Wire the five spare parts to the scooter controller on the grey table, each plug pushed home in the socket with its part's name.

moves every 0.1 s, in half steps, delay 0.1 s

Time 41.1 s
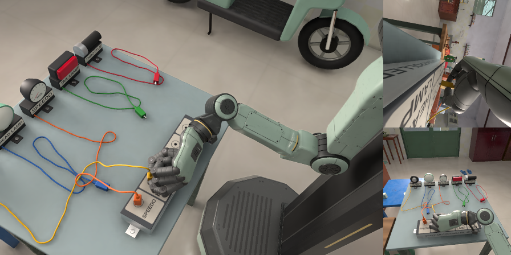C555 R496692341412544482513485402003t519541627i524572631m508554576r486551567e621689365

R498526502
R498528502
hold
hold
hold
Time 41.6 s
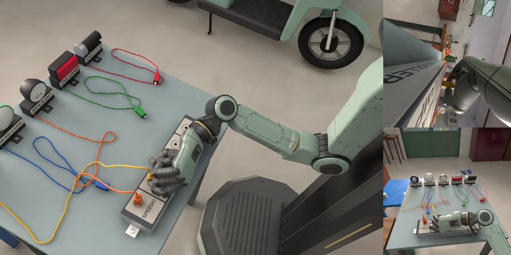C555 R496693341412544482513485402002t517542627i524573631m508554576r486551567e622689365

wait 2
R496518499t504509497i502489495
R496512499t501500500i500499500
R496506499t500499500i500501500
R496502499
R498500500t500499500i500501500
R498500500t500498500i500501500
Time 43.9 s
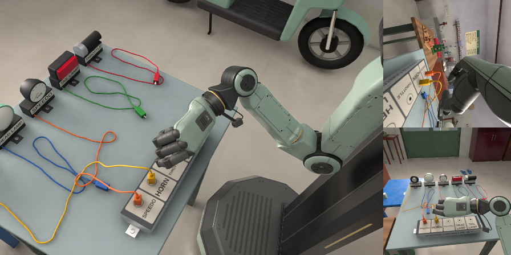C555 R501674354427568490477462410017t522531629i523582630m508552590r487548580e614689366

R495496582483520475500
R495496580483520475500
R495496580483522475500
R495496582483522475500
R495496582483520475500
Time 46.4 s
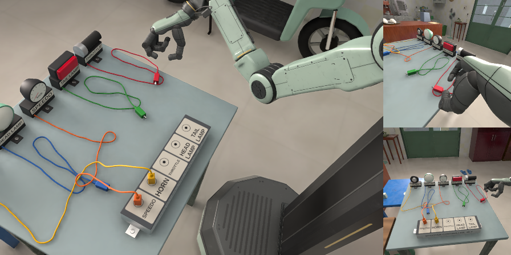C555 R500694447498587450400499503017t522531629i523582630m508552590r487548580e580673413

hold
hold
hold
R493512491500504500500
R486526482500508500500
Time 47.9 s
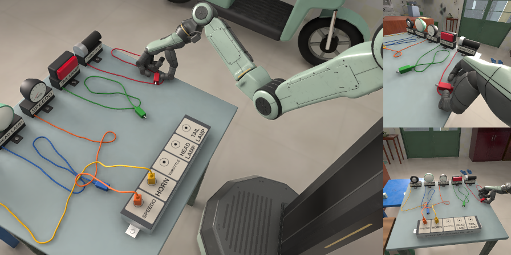C555 R495709440493587451401500515017t522531628i523582630m508552590r487548580e583678403

hold
hold
Rt500503500i500497500
Rt500505500i501495500
hold
Ri501495500
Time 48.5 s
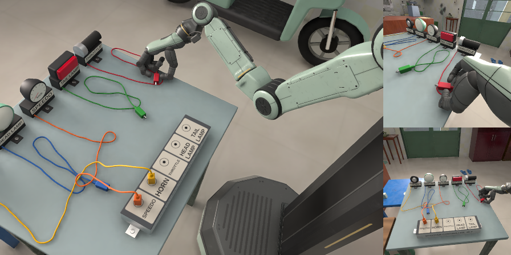C555 R495709440493587451401500515011t523535628i524577630m508552590r487548580e583679403

Ri500495500
Rt499501500i500495500
Rt499502500i500495500
Rt499503500i500495500
Rt499504500i500500501
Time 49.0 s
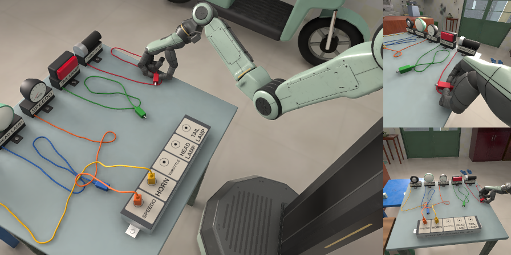C555 R495709440493587451401500515005t523537628i524571631m508552590r487548580e583679403

Rt500503499i501496498m500500499r500500499
Rt500511495i502489494m500500496r500500497
Rt501517492i503483490r500500496
Rt502519491i504482489m500500496r500500496
Rm500500496r500500496
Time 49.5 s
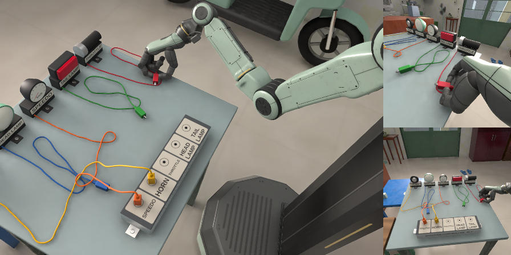C555 R495710440493587451401500515003t523539628i526570631m508553586r487548577e583679403

Ri502482489m500500496r500500497
Rm500500496r500501497
Ri504481489m500500496r500501497
hold
Rm500500497r500501497
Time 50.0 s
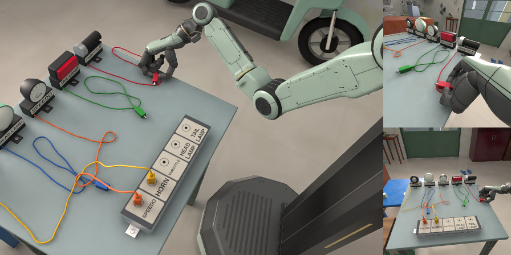C555 R495709440493587451401500515003t523539628i524570631m508553580r487549571e583679403

hold
Rt501519491m500501497r500501498
hold
Rr500502499
hold
hold
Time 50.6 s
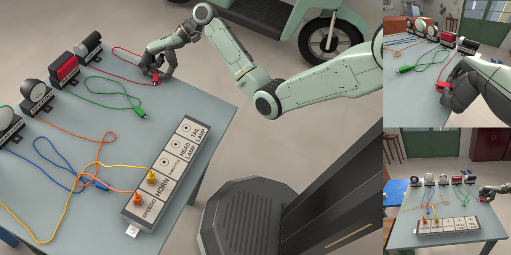C555 R495709440493587451401500515004t523539629i524570631m508554576r486552568e583679403

hold
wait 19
R500490500503494505500
R500474500509488511500
R500456500514484516500
R501448496515480520500
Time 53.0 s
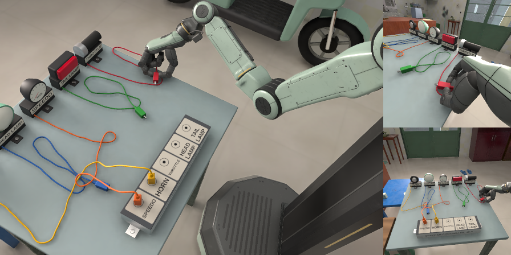C555 R495707440491588453401496511004t523539629i524570631m508554576r486552568e583678403

R498446488517478523500
R493452475517476523500
R489464448517476521500
R484474427517476521500
R482480413517476523500
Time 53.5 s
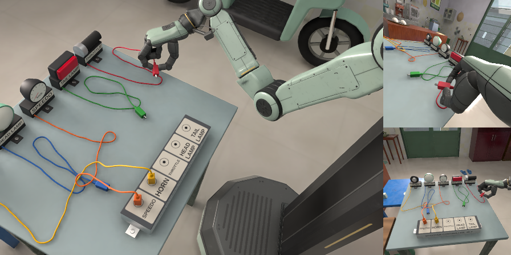C555 R493693432480592467404474485004t522539629i524570631m508554576r486552568e585680398

R481482406517478523500
R481484404517478523500
R481484404517476523500
R481484406517476523500
R481484406517476523500
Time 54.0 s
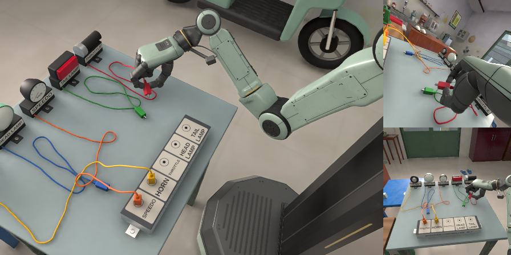C555 R487689410468592477416462462004t522539629i524570631m508554576r486552568e588684388

R481484404517476523500
R481484404517478523500
R483484407517478523500
R482486409517476523500
R486488413517476523500
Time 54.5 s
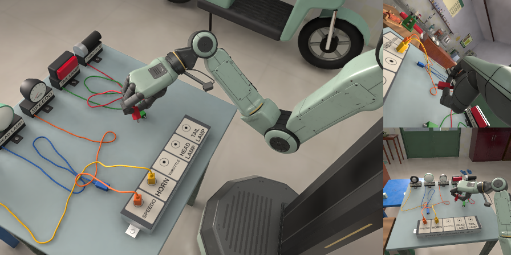C555 R481684381452587485438455435004t522539629i524570631m508554576r486552568e591687377

R493490422517476523500
R505492436517476523500
R517496450517476523500
R529500466517476523500
R536504477517476523500
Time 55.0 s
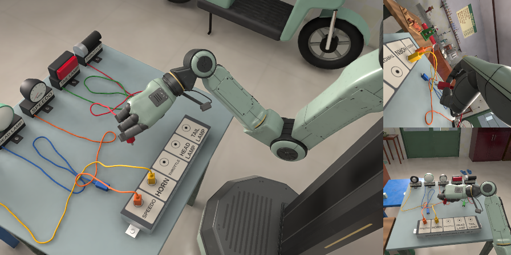C555 R481681363438577488465458416004t522539629i524570631m508554576r486552568e597688373

R541504483517476523500
R544506486517476521500
R544508488517476521500
R544506488517476523500
R544506488519478521500
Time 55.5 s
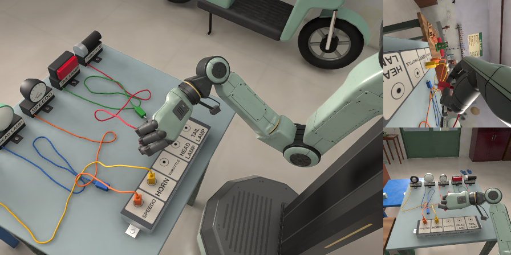C555 R492682359425565484493469405004t522539629i524570631m508554576r486552568e606689369

R544508488519478521500
R540512487517478521500
R534516489516478518500
R525520491512482514500
R515522494509488509500
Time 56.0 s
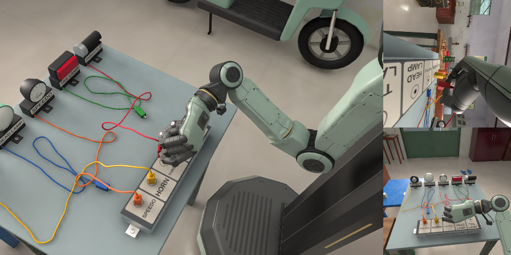C555 R503685355417552478517486403004t522539629i524570631m508554576r486552568e614689366

hold
hold
R500500500
hold
hold
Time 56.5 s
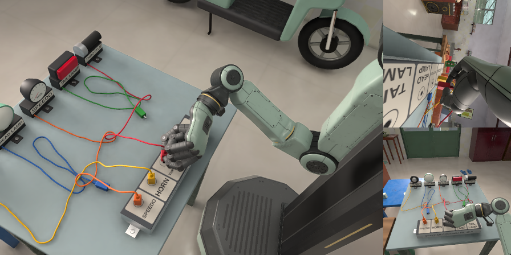C555 R504687355417550476521489403004t522539629i524570631m508554576r486552568e615689366

hold
hold
hold
hold
hold
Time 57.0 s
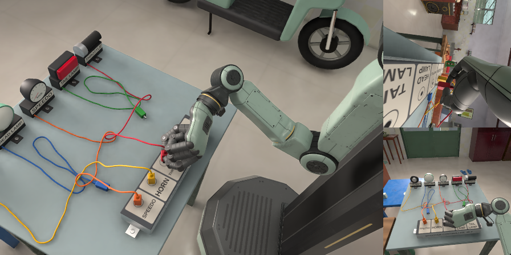C555 R504687355417550476521489403004t522539629i524570631m508554576r486552568e615689366

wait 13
R500504498
R502510498
R502510498
R500508500
R498508500
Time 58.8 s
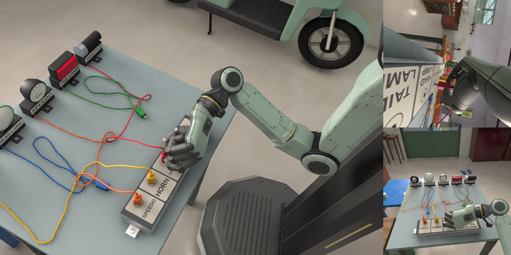C555 R504689354417550476521489403004t522539629i524570631m508554576r486552568e616689365

R498508500
R500510500
R498512502
R498514502
R498516502
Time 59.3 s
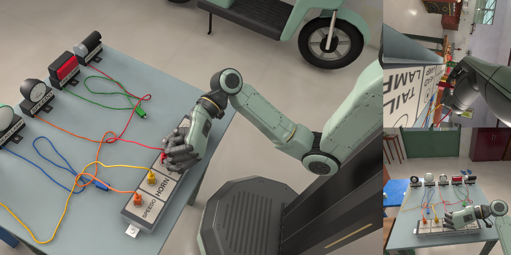C555 R504690354417550476521489403003t521539628i524570631m508554576r486552568e616689365

R498518502
R496520501
R496524501
R496524501
R496526501
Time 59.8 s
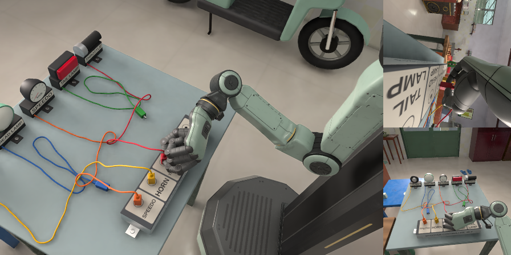C555 R504693354417550476521489403003t518540628i524571632m508554576r486552568e617689365

R496522501
R496526501
R494528501
hold
hold
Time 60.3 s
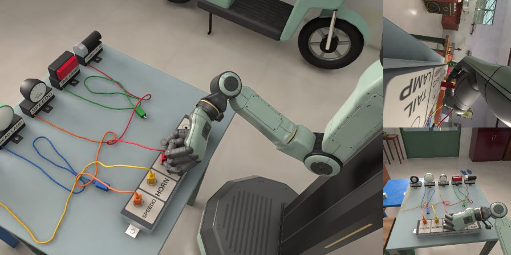C555 R505693355417550476521489403003t517540627i524571632m508554576r486552568e617689365

hold
R494524499
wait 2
R494518499t504509497i502489495
R494512499t501500500i500499500
R494506499t500499500i500501500
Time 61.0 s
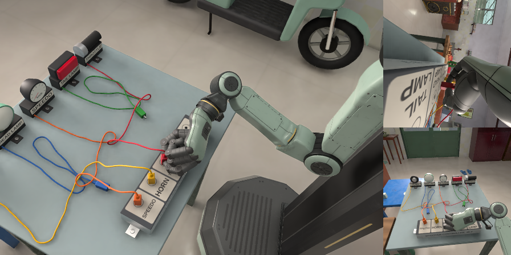C555 R505693355417550476521489403003t516540627i524571632m508554576r486552568e617689365

R494500499
Rt500498501i500501500
Ri500501500
Rt500494501i499505500m500500501r500500501
Rt504490502i499510499m500499506r500498505
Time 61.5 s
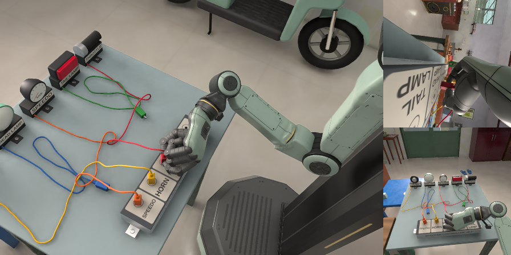C555 R504693355417551476521489403006t516538627i524573632m508554576r486552568e617689365

Rt505491502i499508499m500498509r500497508
R504498503t505496501m500498509r500497508
R519486507t503501500m500500507r500499506
R531470508501502496500m499501505r500500504
R525446506500504484500
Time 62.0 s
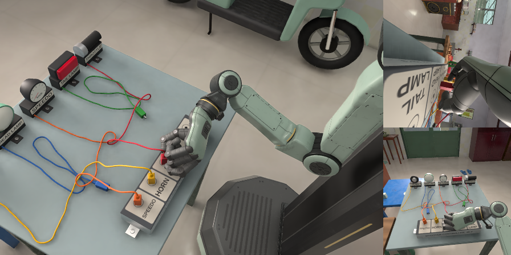C555 R506691355417551477521489403018t522530629i523582631m508552587r487549578e618689364

R510428501498508471500t500501500r500500501
R491430495497510465500
R478442487497510463500i500499500
R465462477499508465500
R456478468499508465500
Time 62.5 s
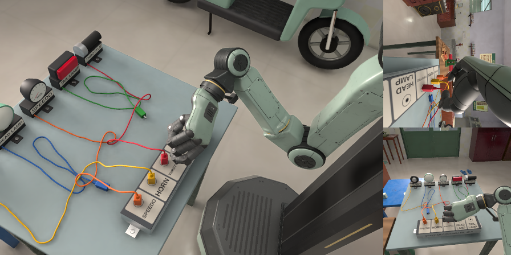C555 R507676355431570481510484402017t522531629i523582631m507552589r487549579e604689370

R451488463497510465500
R447492462497510465500
R446492464497510465500
R446492464497510465500
R448496465497510465500
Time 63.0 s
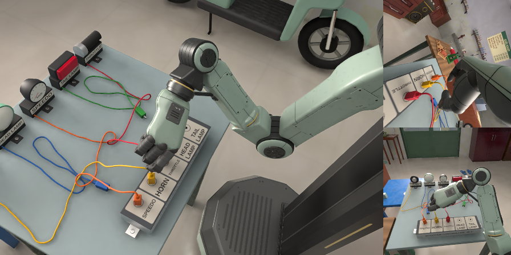C555 R495673345456589485495481402017t522531629i523582631m507552589r487549579e579684373

R448500465497510465500
R448504465499510465500
R448510465498510467500
R448516465496510467500
R450518465497510465500
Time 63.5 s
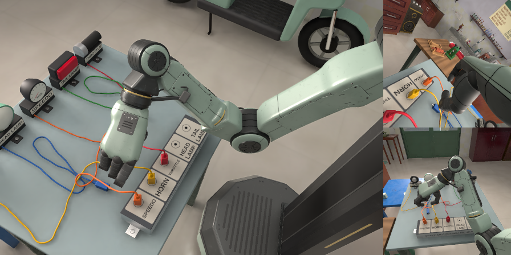C555 R480675335490599486478484404017t522531629i523582631m507552589r487549579e555672369

R450520467498510467500
R450524467498512467500
R452524467496512467500
R454524467496510469500
R457528472498508471500
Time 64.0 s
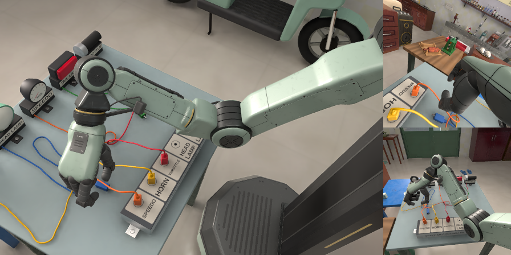C555 R468681325522596484465492407017t522531629i523582631m507552589r487549579e540659366

R463534477500508474500
R472534484499508480500
R481532489498508484500
R489524494497506490500
hold
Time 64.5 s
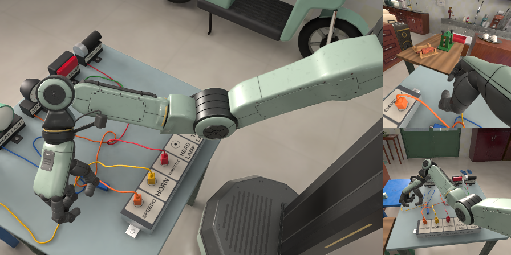C555 R462688320542589481459500409017t522531629i523582631m507552589r487549579e532650364

R500502500
hold
hold
hold
R500520502
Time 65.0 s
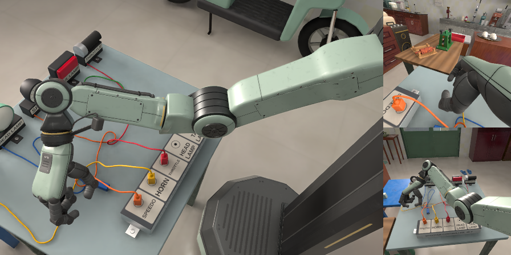C555 R461690319542588480457500410017t522531629i523582631m507552589r487549579e531649364

R500540502500498500500
R500552502
R501554504
R507544521
R513530538
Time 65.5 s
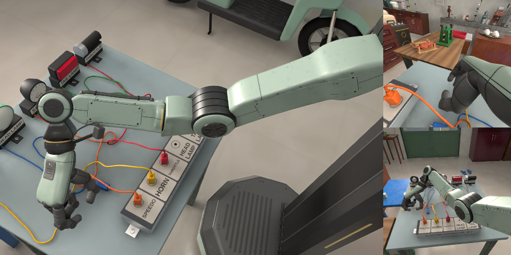C555 R462701320543588480458500409017t522531629i523582631m507552589r487549579e532650365

R517514551
R517506555
R512502556
R509502554
R504502545
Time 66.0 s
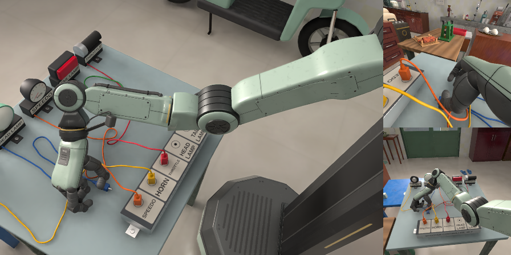C555 R465704334542588480458499409017t522531629i523582631m507552589r487549579e536655372

R500502530
R498500516
hold
R500500500502498500500
hold
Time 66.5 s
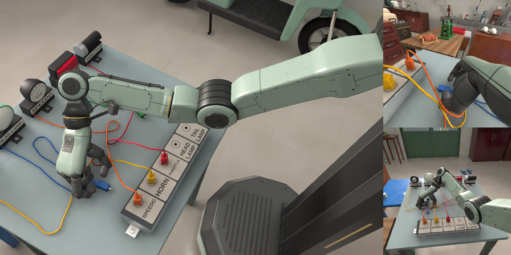C555 R465705340543588480458500409016t522531629i523582631m507552589r487549579e535654374

hold
R500512500
R502524500
R502524500500502500500
R500518502
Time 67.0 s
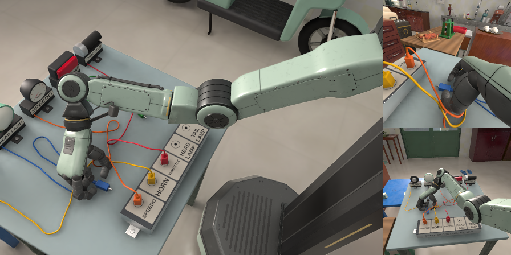C555 R466708340543588481459500409016t522531629i523582631m507552589r487549579e535654374

R500510502
hold
hold
Rr500500501
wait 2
Rt500503500i500496500
Rt500505500i501495500
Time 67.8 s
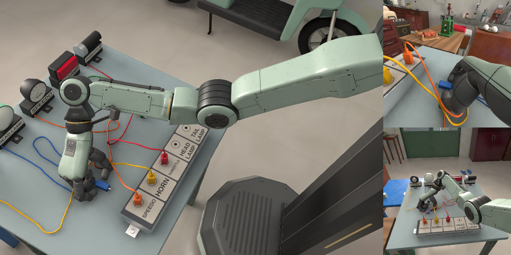C555 R466710340542589481458500409016t522531629i523581631m507552589r487549580e535654374

Ri501495500
Ri501495500
Ri500495500
Rt500501500i500495500
Rt500502500i500495500
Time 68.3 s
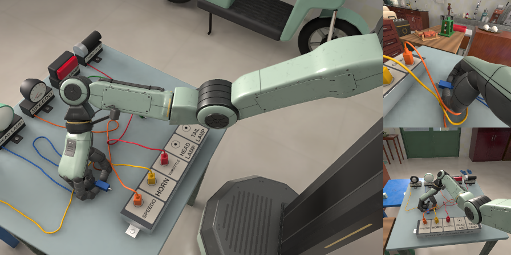C555 R466710340542589481458500409007t522537629i524573631m507552589r487549580e535654374

Rt500503500i501494500
Rt500499500i500499499
Rt501507497i502492496m500500499r500500498
Rt502515493i503486491m501500496r500500496
Rt502520490i504481489
